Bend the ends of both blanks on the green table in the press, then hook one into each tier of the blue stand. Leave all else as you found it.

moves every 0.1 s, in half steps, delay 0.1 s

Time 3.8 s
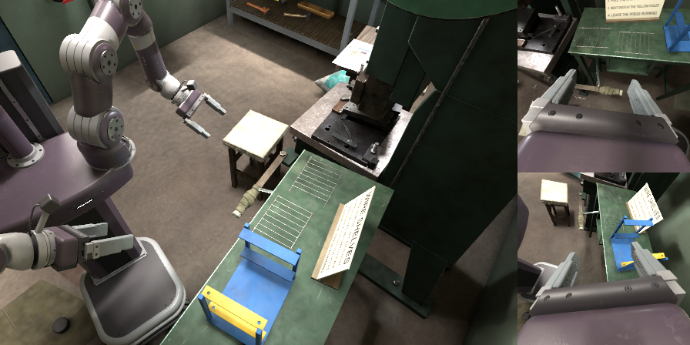C552 R425659332561561551579461453094e350569323 L465693450575560474453522415094e412590449

R496502502 L496500500
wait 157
L496502502
R496512500e518520496 L496512502e518518500
R496530500e518538496 L496528500e518534500
R494544500e518552496 L496544500e518548500
R496552500e520556494 L496550500e520556502
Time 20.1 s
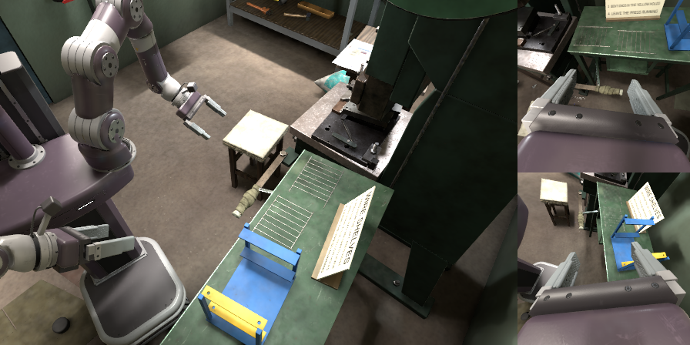C552 R425662331561561551579461453094e350572323 L465695450575560474453522415094e412593450

R496552500e522556494 L496552502e520558504
R496546500e520552496 L496546502e518552500
R494532500e512546500 L496532500e516540494
R494516500e512530500 L496514500e516522494
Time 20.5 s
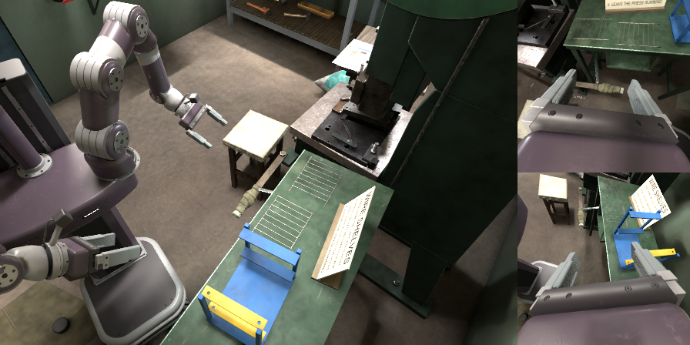C552 R425673331561561551579461453094e350584323 L465707450575560473453522415094e412605450

hold
hold
hold
hold
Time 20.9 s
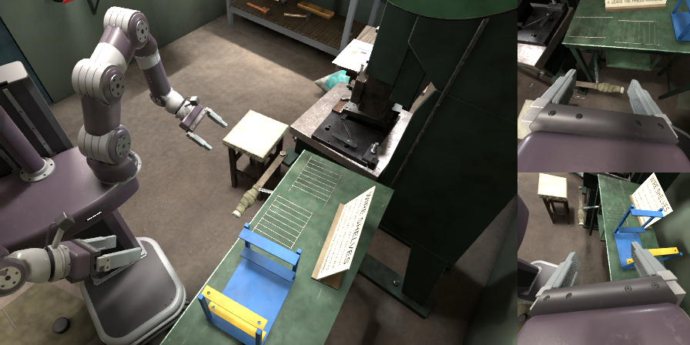C552 R425674331561561551579461452094e350585323 L465708450575560474453522415094e412606449

hold
hold
hold
hold
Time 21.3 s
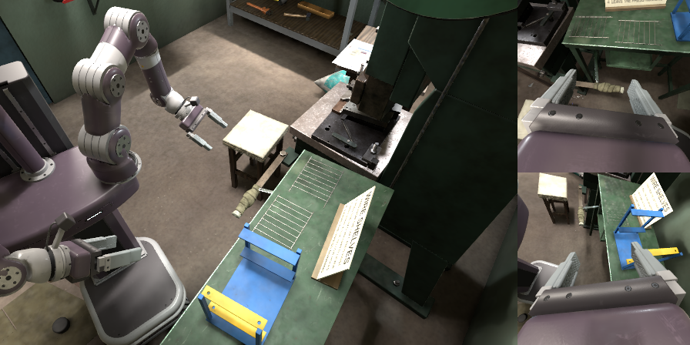C552 R425674331561561551579461453094e350585323 L465708450575560473453522415094e412606450

hold
R474534462498504504481 L500508492516520498460
R451566423496508510500 L506518482530542498460
R447582405496510514500 L518526474536552498460
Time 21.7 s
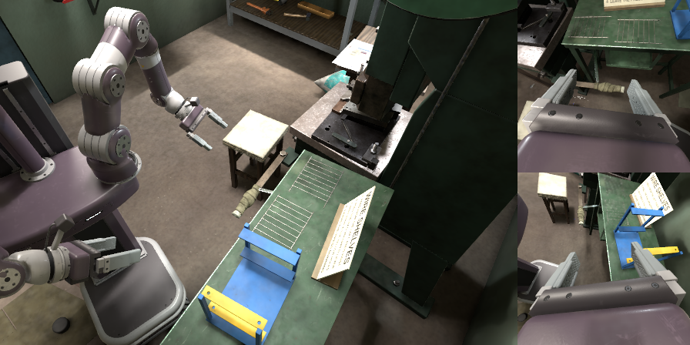C552 R422678326561563549579462451079e351587318 L465709449573562471445528422064e414606449

R453588409496510514500 L530530472538552500481
R451590415498510516500 L536530472538552498500
R445590419498510516500 L538528474536552496500
R437588423500510514500 L536528474536552494500
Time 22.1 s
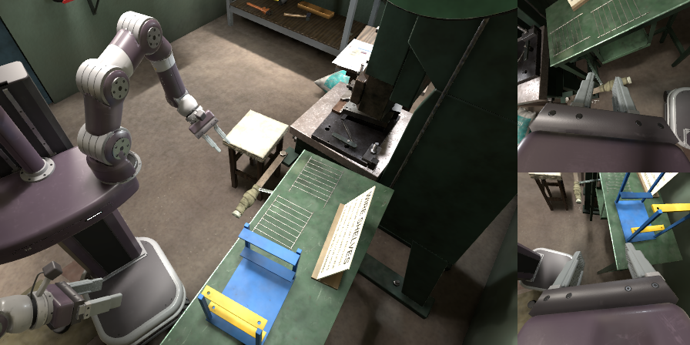C552 R412696307557569545579470446075e354596302 L472715443561570462421546459035e424609446

R429590431500510514500 L536526474536552494500
R423590437502508514500 L538526470534552492500
R419590445504508514500 L540524470534552492500
R415590453504508512500 L540524468534552490500
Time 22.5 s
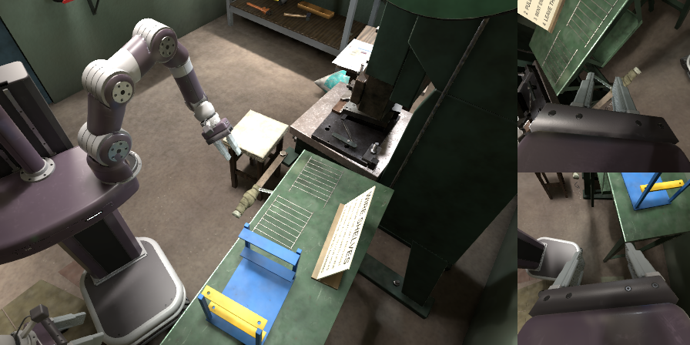C552 R398714293553574543578478441075e351609286 L481721437549577459417555504035e434611441

R412590461504508512500 L540522466534552490500
R408590471506506512500 L540520464532552488500
R406590479506506510500 L540520464532552488500
R404590491508506508500 L542520460532552488500
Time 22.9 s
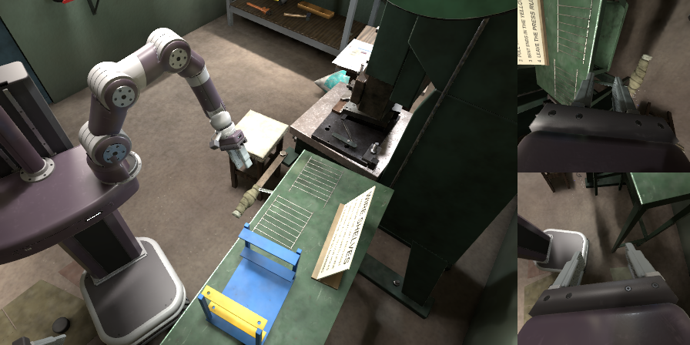C552 R383731285549575543576486437075e344621276 L489725431541583461429555544035e440613435

R402588501508508506500 L544516458530554486500
R402586513510508506500 L542514456530554484500
R404586525510506504500 L541514452530552484500
R410584537510506502500 L541512448530552484500
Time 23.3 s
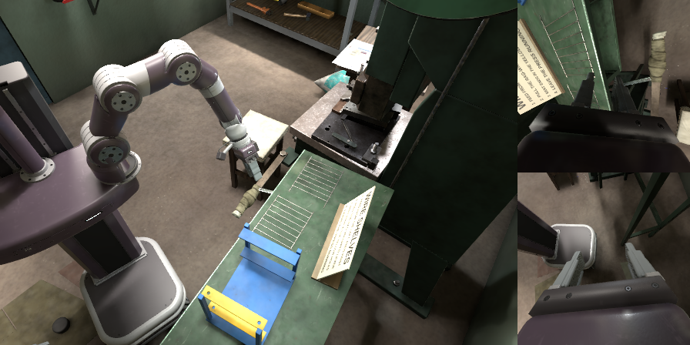C552 R361751286549574547573495432075e326643265 L500730420534588466464545582035e449617424

R415582549512506502500 L541510446528554484500
R421580561512506500500 L541510442528554484500
R427578571512508496500 L541510440528554482500
R439574585512508494500 L539506436528554480500
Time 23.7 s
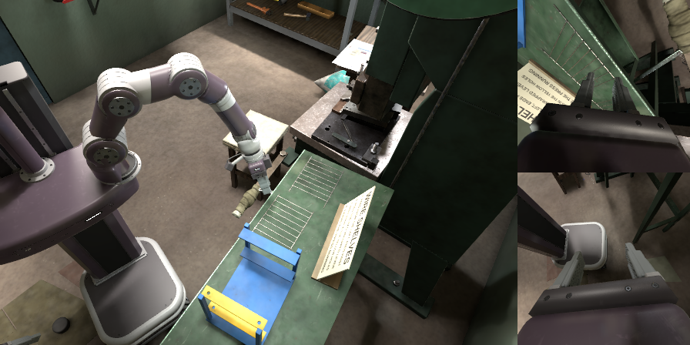C552 R344768296552569551570500428075e307663265 L510732408532591472505528596035e454620414

R451570593512508492500 L537504430526554480500
R465566600510508490500 L535502426526552480500
R479558600508506488500 L531502428524550480500
R491536566506504492500 L518500456516532488500
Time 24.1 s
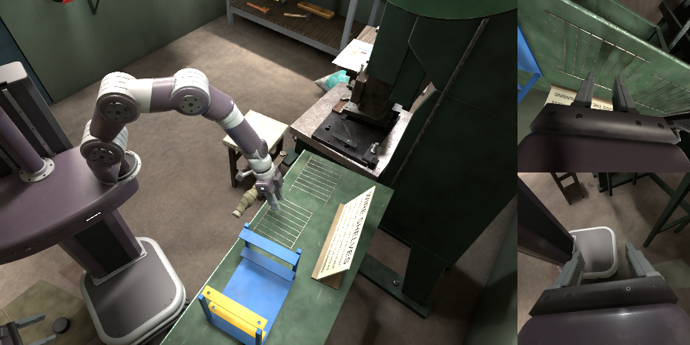C552 R335782316560560552565501424075e290683276 L519733393534591477545506589035e456623403

L502500484
R496504504 L496500500500500498500
hold
hold
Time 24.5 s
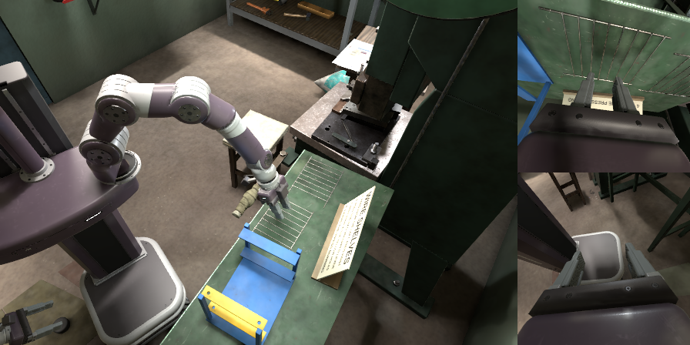C552 R334784322562558553564501423075e288685278 L522733389535591478553500585035e457623401

hold
hold
R494504500 L492502502
R492504500 L490502502
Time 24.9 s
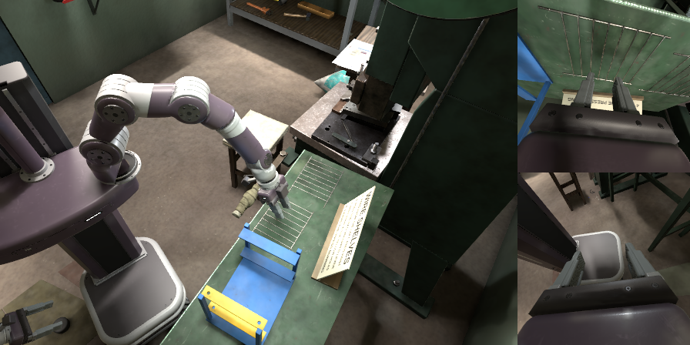C552 R334785322562558553564501423075e288685278 L521733390536591478553500585035e456623401

hold
hold
hold
hold
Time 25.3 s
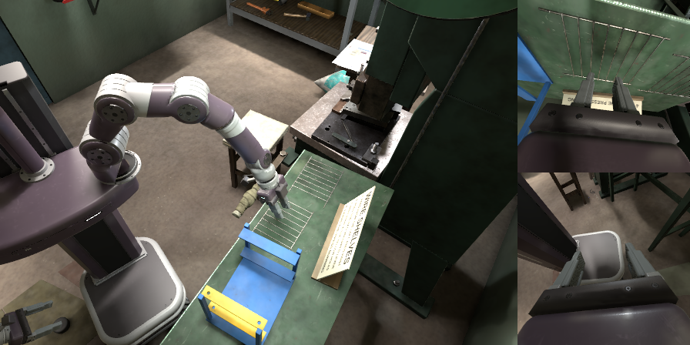C552 R334785322562558553564501423075e288685278 L521733390536591478553500585035e456623401

L522516484
L550534469498500500500
L554546465
L542544474
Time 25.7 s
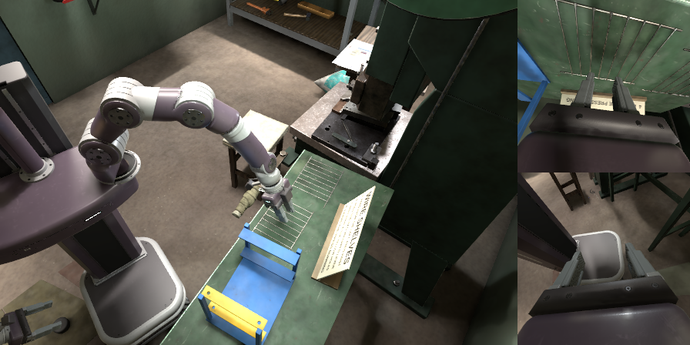C552 R334785322562558553564501423075e288685278 L528738386535591477553501585035e463630398

R496504500 L522536486
L504530494
L494520500
L494512500
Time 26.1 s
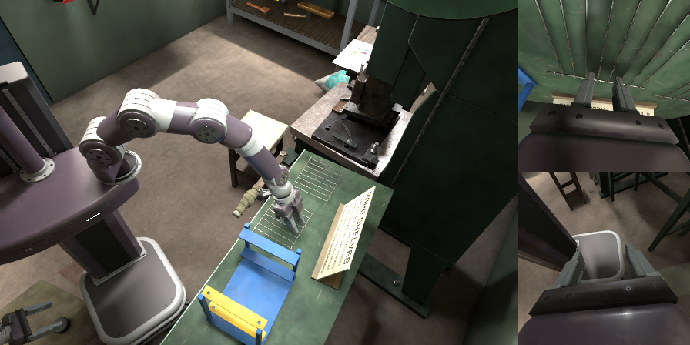C552 R334785322562558553564501423075e288685278 L533745383535591477553501585035e466636397

hold
hold
L492500502500500500500
L492500502500500500465
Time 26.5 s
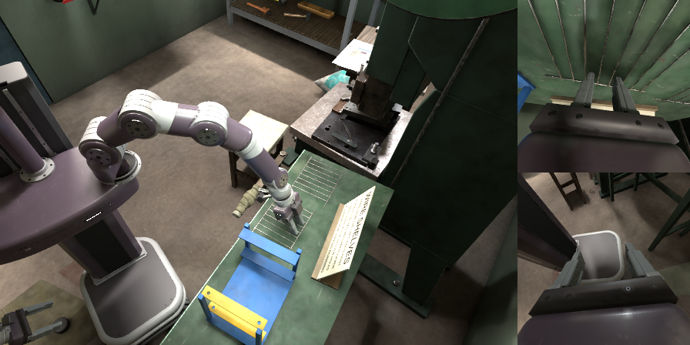C552 R334785322562558553564501423075e288685278 L534746383536591477553500585035e467638397

hold
hold
hold
hold
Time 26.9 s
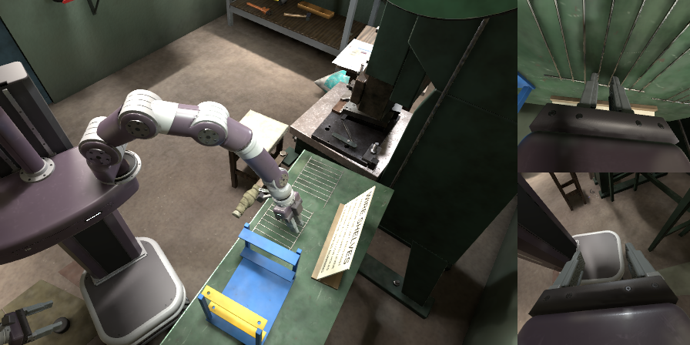C552 R334785322562558553564501423075e288685278 L534746383535591477553500585024e467638397

hold
hold
hold
hold
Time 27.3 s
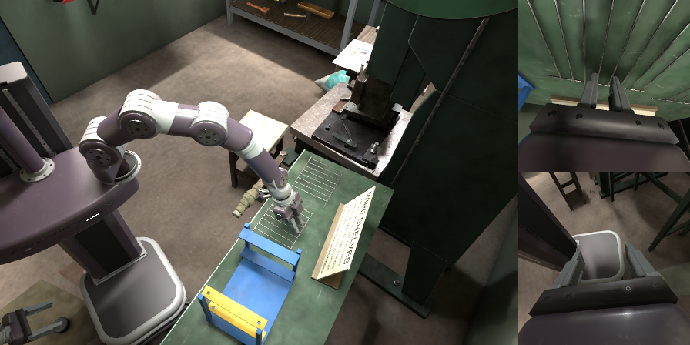C552 R334785322562558553564501423075e288685278 L534746383535591477553500585024e467638397

L494500500
hold
hold
hold
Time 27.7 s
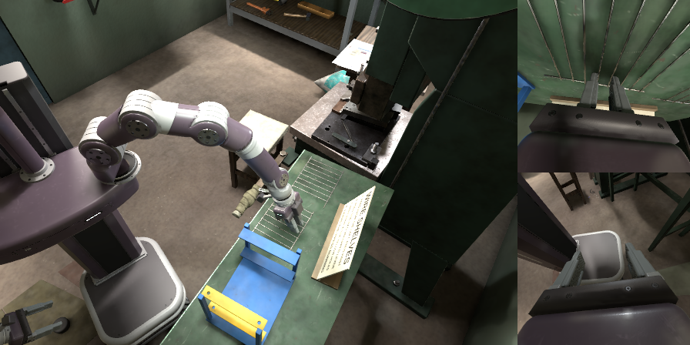C552 R334785322562558553564501423075e288685278 L534746383535591477553500585024e467638397

hold
L492480500
L490460502
L486448506
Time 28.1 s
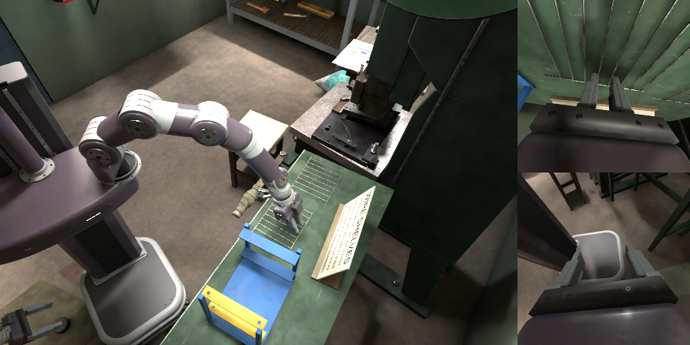C552 R334785322562558553564501423075e288685278 L534745383535591477553501585024e467637397

L482448512
L470448520
Re518498490 L456448532500502500500e488458518
L439454547500508500500
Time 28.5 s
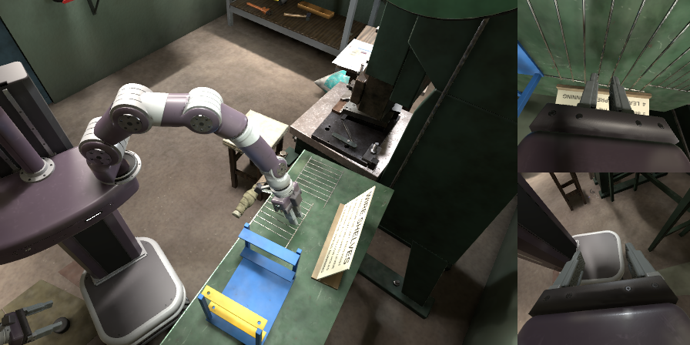C552 R334785322562558553564501423075e288685278 L530733386536591477553500585024e461623400

L425460559500514500500
L415468565500518500500
L413470567500520500500
L413474567500520500500
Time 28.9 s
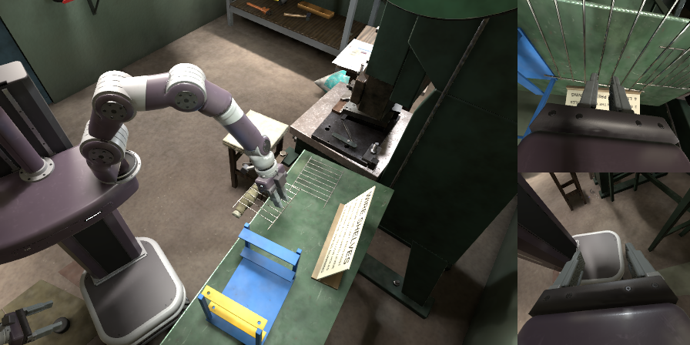C552 R334785322562558553564501423075e288686278 L515724398534590474561500579024e450614408

L413476569500522502500
L413482569502522502500
L411486569502520502500
L411490569500520502500
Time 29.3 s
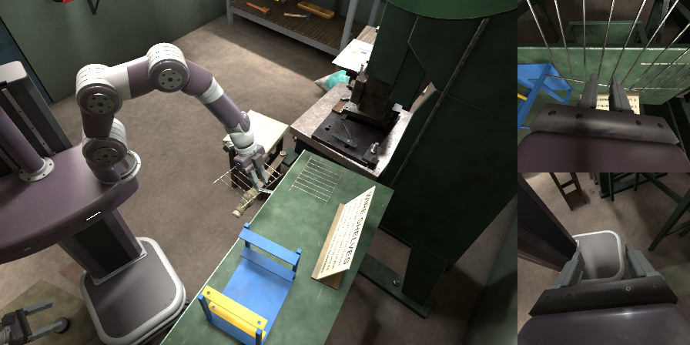C552 R334785322562558553564501423075e288685278 L498719412530590469573500569024e439609417

L417492565500520502500
L444496541
L476498516
L494502502502502500500
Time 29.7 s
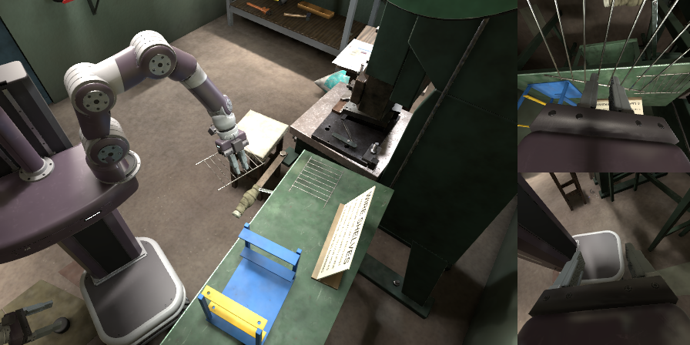C552 R334785322562558553564501423075e288685278 L485717422526590466579500561024e434607422

L496502500
L496500502500500500500
hold
hold
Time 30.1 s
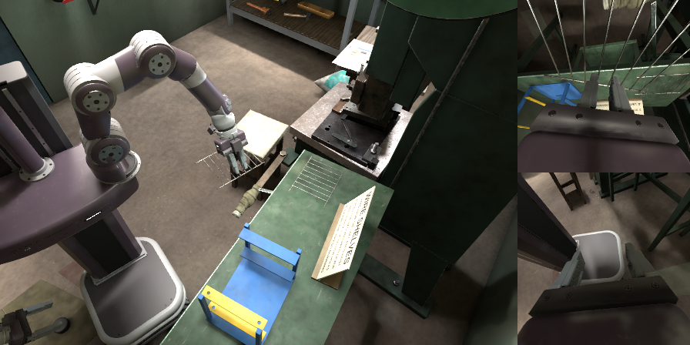C552 R334785322562558553564501423075e288685278 L485718422526590466580500560024e434607422

hold
hold
B500501500
B501506502
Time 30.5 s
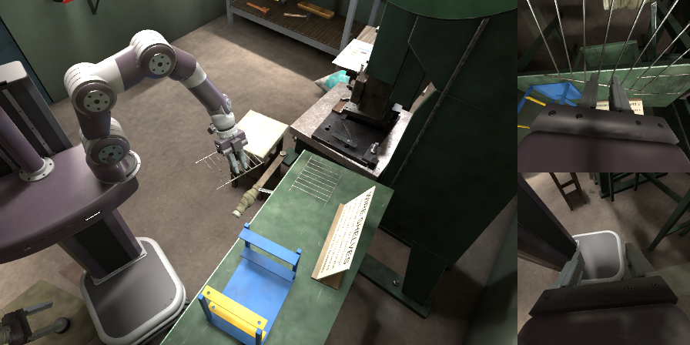C552 R334785322562558553564501423075e288685278 L485718422526590466580500561024e434607422

L496500500 B501512504
B502520505
B503527507
B504533509
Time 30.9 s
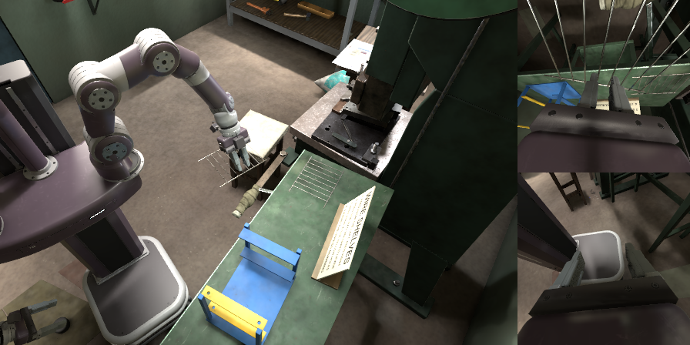C552 R339785325562558554565501424075e296685281 L489718427526590466579500561024e440607428

B504539511
B505545513
B505551514
B505556515
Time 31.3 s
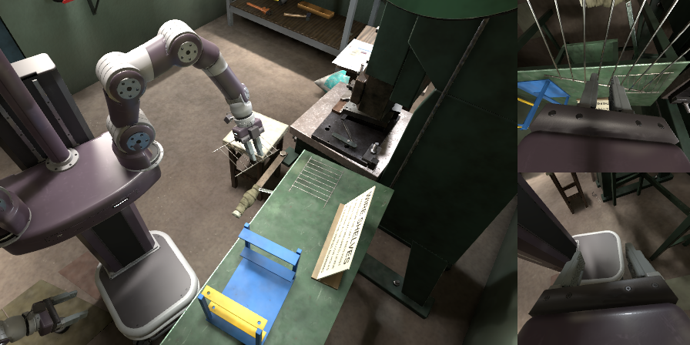C552 R354785332560558555567501426075e310685286 L501718439527590467577500564024e450607437

B506561517
B507564518
B507567519
B506570519
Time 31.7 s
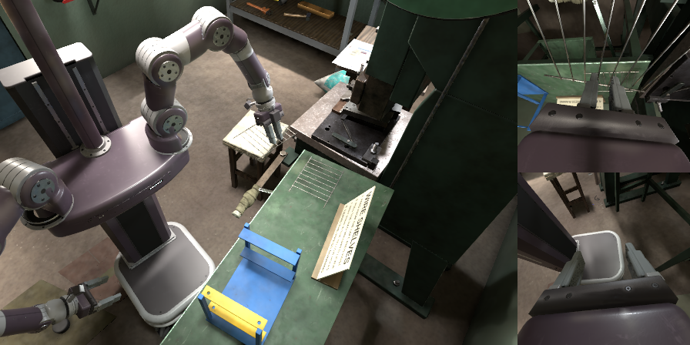C552 R381785348557558559571501430075e344685301 L522718462529590469573500568024e474607460

B507572520
B507573521
B507573521
B507573521
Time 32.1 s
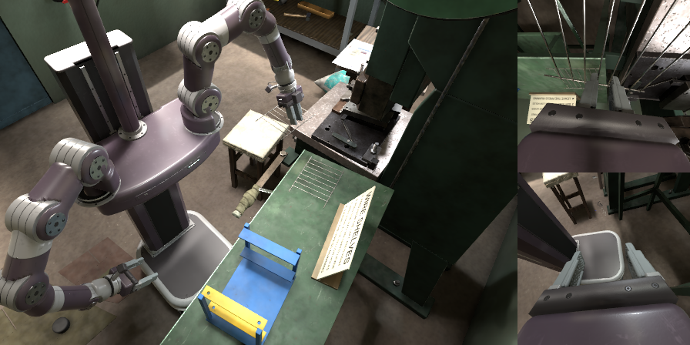C552 R409785366553558562575501434075e376685318 L542718489531590470569500572024e496607485

B507573520
B508572520
B508570519
B507567519
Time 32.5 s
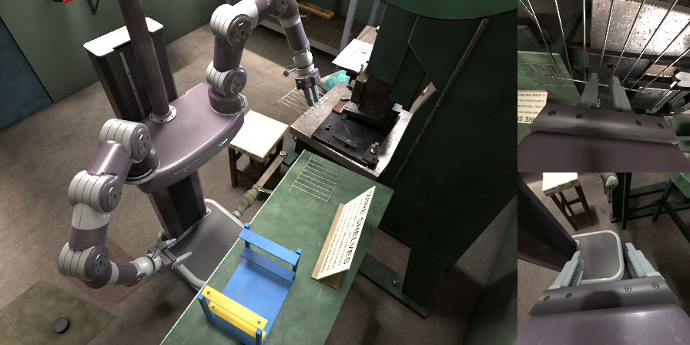C552 R437785386549558565579501439075e407685335 L563718517532591472565500576024e517608510

B506563518
B505559516
B505555515
B505549514
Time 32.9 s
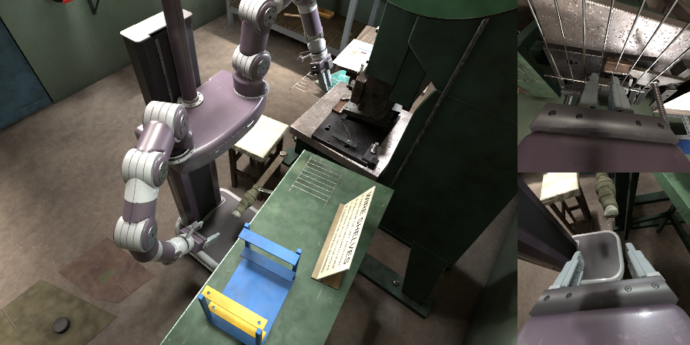C552 R458785405546558567582501443075e431685352 L578718542534590474561500579024e532608531

B505543512
B504538510
B504532509
B503525507
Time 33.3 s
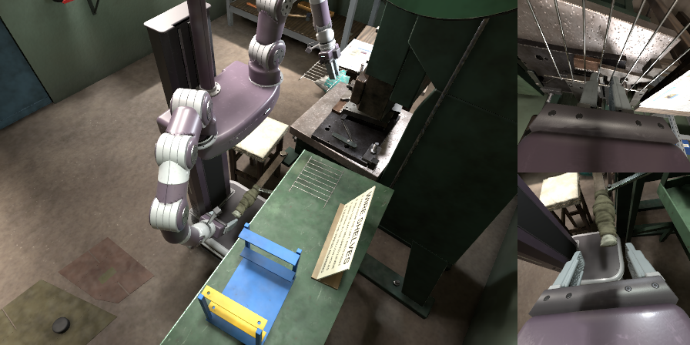C552 R473785418543558569584501446075e446685363 L587718559535590475558500581024e542608546

B502518505
B501511503
hold
hold
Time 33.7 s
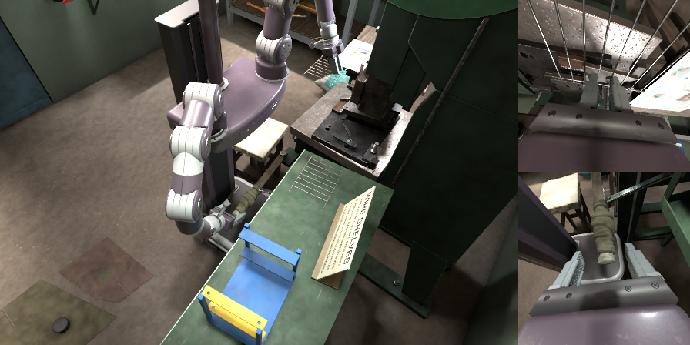C552 R479785423543558569585501447075e451685367 L591718566535590475557500582024e545608551

hold
hold
hold
hold
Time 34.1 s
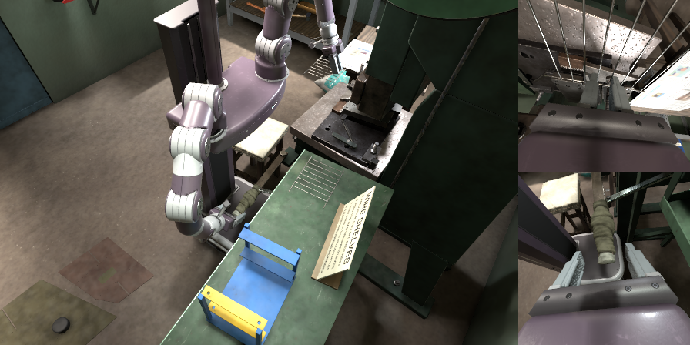C552 R478785423543558569585501447075e451685367 L591718565535590476557500582024e545608551

L530498532499496497500
L559496565497492495500
L573498582496490492500
L575498582496488492500
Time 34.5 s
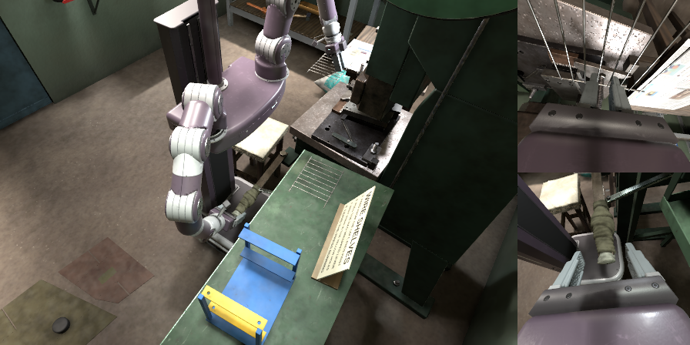C552 R478785423543558570585501447075e451685367 L599718574538589475554501584024e549613557

L573496580496488492500
L575494576499488491500
L583496557499488491500
L590498533498488493500
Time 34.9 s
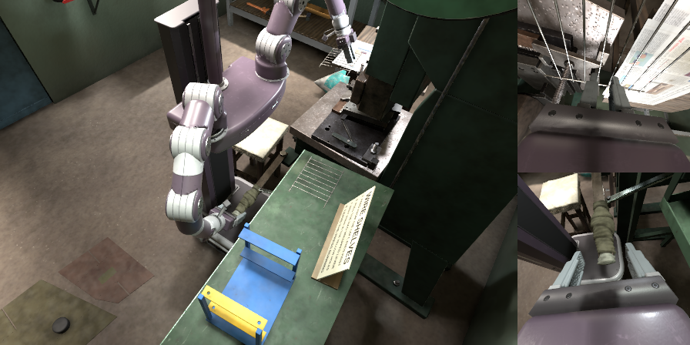C552 R478785423543558569585501447075e451685367 L615717591544587476547501588024e556624565

L592498500498490493500
L590498474500492494500
L586498460499492496500
L584498459499494496500
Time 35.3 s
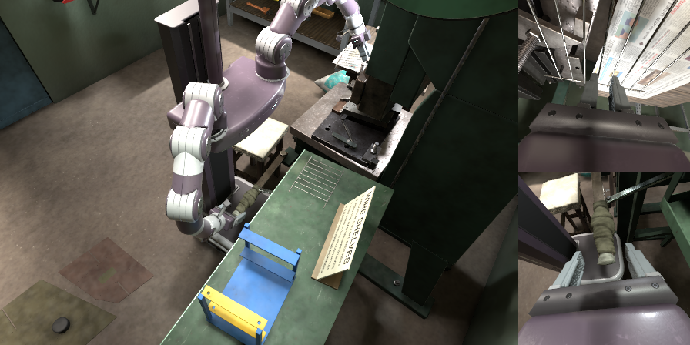C552 R478785423543558569585501447075e451685367 L634718590548585478541501591024e565630563

L584498459499494496500
L585500457499494496500
L578502451501494498500
L566506443501496503500
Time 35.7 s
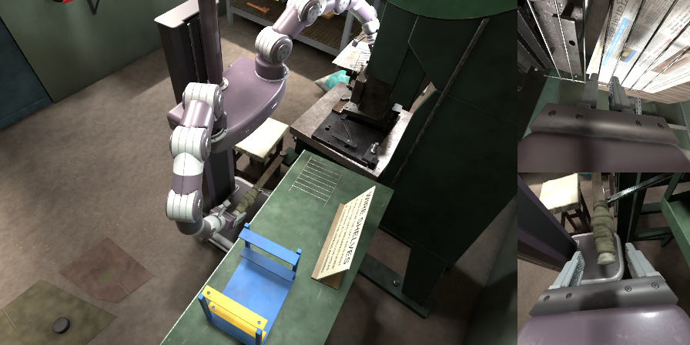C552 R478785423543558569585501447075e451685367 L649718583551584479537500593024e572635559

L538512434504500508500
L508520427505502512500
L490522426506502514500
L484520430505504516500
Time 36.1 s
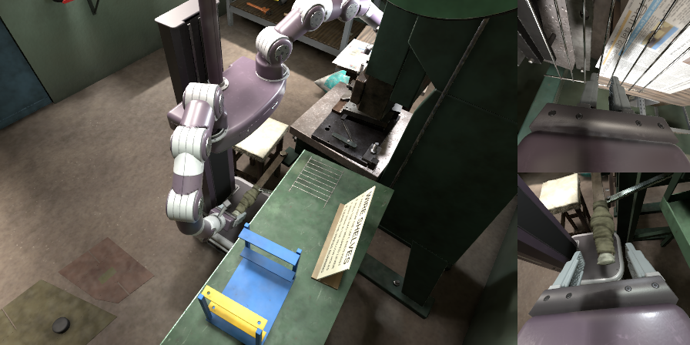C552 R478785423543558569585501447075e451685367 L658723567545587482537500593024e579636549

L489512457505504512500
L495504484
L496498499500500500500
L497498501
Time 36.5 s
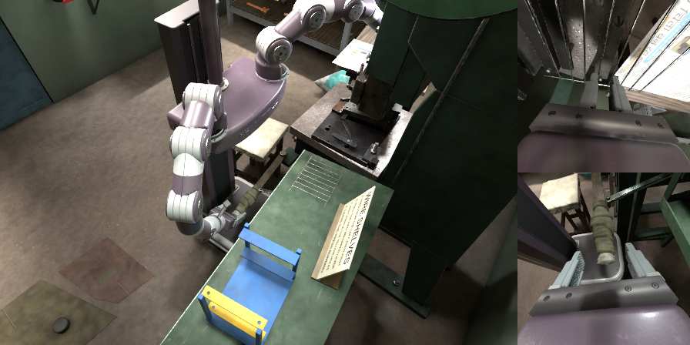C552 R478785423543558570585501447075e451685367 L656725560539591484538500592024e580635545

hold
hold
L498510487
L496522474
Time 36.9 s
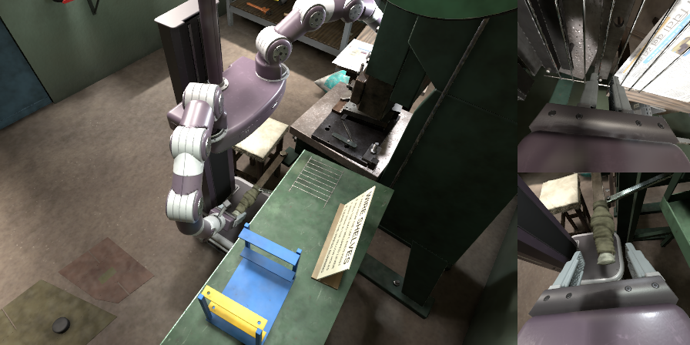C552 R478785423543558569585501447075e451685367 L656725560540590484538500593024e581635545

L496526467
L497524470499500502500
L496522472
L497516476
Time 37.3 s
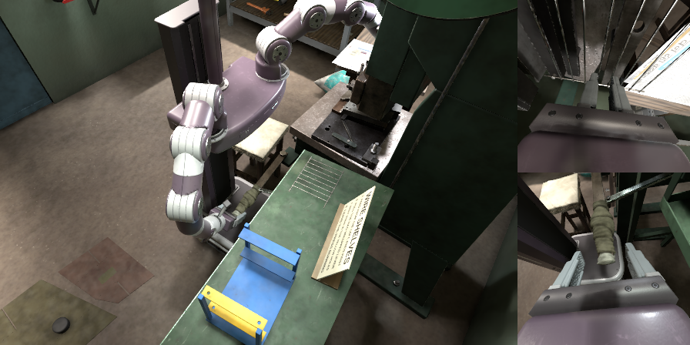C552 R478785423543558569585501447075e451685367 L656731553538591484538501592024e582637542

L495508482
L494502486
L495500488
L495500488
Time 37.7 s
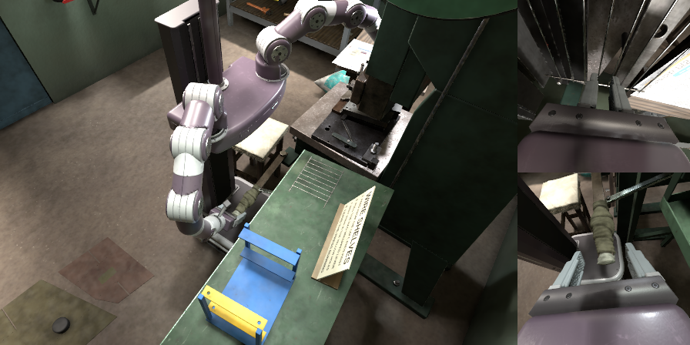C552 R478785423543558569585501447075e451685367 L655733549539591484538501592024e582637540

hold
hold
hold
hold
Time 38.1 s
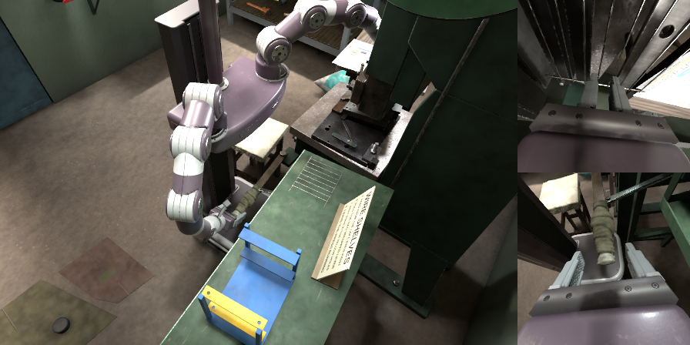C552 R478785423543558569585501447075e451685367 L655734548539591484538500592024e582637540

L497498497500498500511
hold
hold
hold
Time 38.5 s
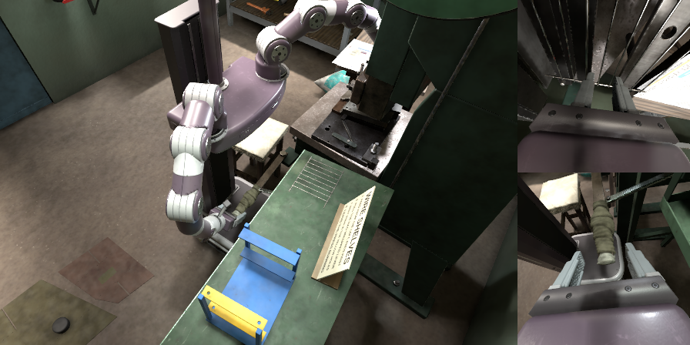C552 R478785423543558569585501447075e451685367 L655734548539591484537500593035e582637539

R501502504 L497492501
R510516520 L497470503
R520532538 L495444509
R524540543 L490430531
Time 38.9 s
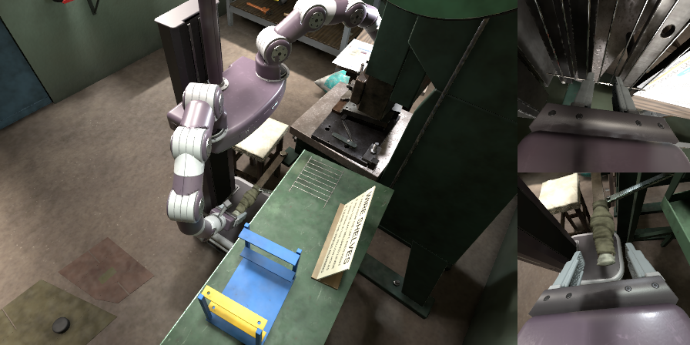C552 R480788426543558570585501447075e454689369 L655730548539591484537500593035e581633539

R524538545499502497500 L485424554
R524538545 L482424570
R521534540 L483432568
R512520523 L489458543
